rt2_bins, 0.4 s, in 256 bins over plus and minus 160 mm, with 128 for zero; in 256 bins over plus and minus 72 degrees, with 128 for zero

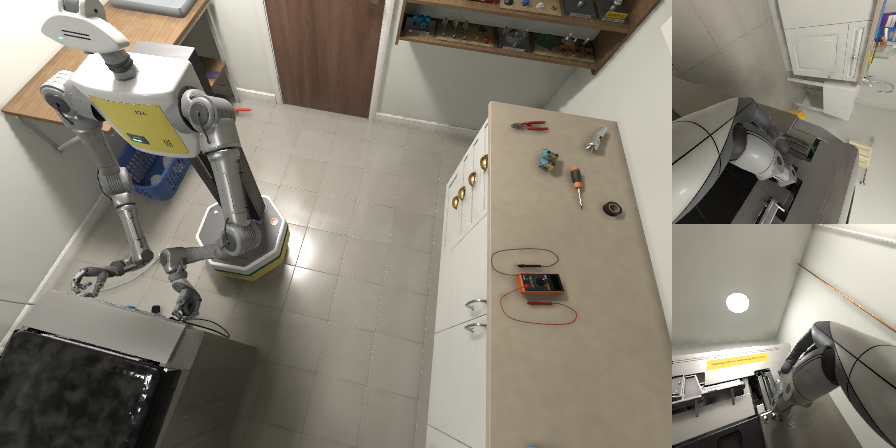R 616 -222 -10, 96 14 24, -9 -64 77, 4, tips 17 36 122, 19 65 123, 7 47 80, -11 43 72. L 635 166 -13, 96 14 24, -11 -63 77, 0, tips 18 -41 123, 19 -59 124, 7 -49 68, -11 -47 60. Base. Camera 708 712 1090, -44 -6 -90, -17 99 1

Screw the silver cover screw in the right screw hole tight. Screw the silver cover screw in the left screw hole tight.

0 125 128 129 75 131 127 244 128 128 128 128 128 128 128 128 128 128 128 128 126 127 128 75 131 127 242 127 132 127 127 123 128 128 128 133 128 129 135 128 128 128
